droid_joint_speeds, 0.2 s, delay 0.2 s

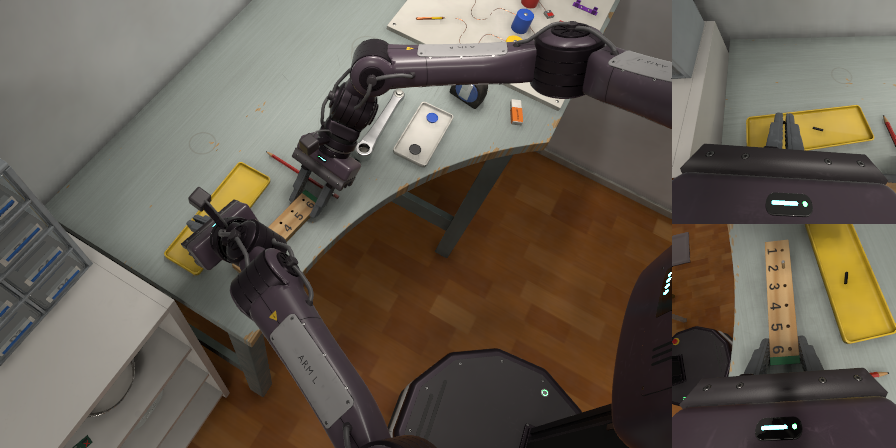R joints 60 32 -71 54 -60 9 -152, 617 -140 19, 14 56 -82, 97 -25 0, 39. L joints 57 10 -68 51 -20 -30 -111, 755 3 66, 72 -23 -66, -31 -95 0, 4. Torso joints 753. Camera 421 311 893, 13 -44 -89, -91 -41 7

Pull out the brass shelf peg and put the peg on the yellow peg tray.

[-0.01, 0.02, 0.01, 0.04, 0.00, -0.01, 0.01, 0.49, -0.04, -0.04, -0.05, -0.10, 0.09, 0.07, -0.03, 1.00, 0.000]
